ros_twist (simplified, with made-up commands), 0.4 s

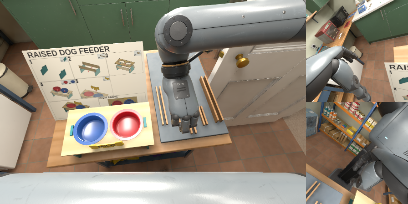R 291 -87 238, -2 -6 -100, -99 -16 3, 21, tips 17 28 124, 25 66 125, 6 65 125, -13 40 67. L 468 500 334, 0 0 -100, -71 -70 0, 96, tips 17 13 122, 29 -106 123, 6 -107 125, -18 -107 121. Base. Head 0 60. Camera 117 -1 625, 50 0 -86, 0 -100 0

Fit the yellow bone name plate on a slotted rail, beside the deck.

right_twist: {linear: {x: 0.011, y: -0.053, z: 0.003}, angular: {x: 0.00, y: 0.00, z: 0.00}}
right_gripper: {position: 0.021}
right_thumb: {thumb_x: 0.000, thumb_y: 0.000, thumb_z: 0.000}
right_index: {index_x: 0.000, index_y: 0.000, index_z: 0.000}
right_middle: {middle_x: 0.000, middle_y: 0.000, middle_z: 0.000}
right_ring: {ring_x: 0.000, ring_y: 0.000, ring_z: 0.000}
left_twist: {linear: {x: 0.000, y: 0.000, z: 0.000}, angular: {x: 0.00, y: 0.00, z: 0.00}}
left_gripper: {position: 0.096}
left_thumb: {thumb_x: 0.000, thumb_y: 0.000, thumb_z: 0.000}
left_index: {index_x: 0.000, index_y: 0.000, index_z: 0.000}
left_middle: {middle_x: 0.000, middle_y: 0.000, middle_z: 0.000}
left_ring: {ring_x: 0.000, ring_y: 0.000, ring_z: 0.000}
cmd_vel: {linear: {x: 0.000, y: 0.000}, angular: {z: 0.000}}
head: {pan: 0.00, tilt: 0.00}
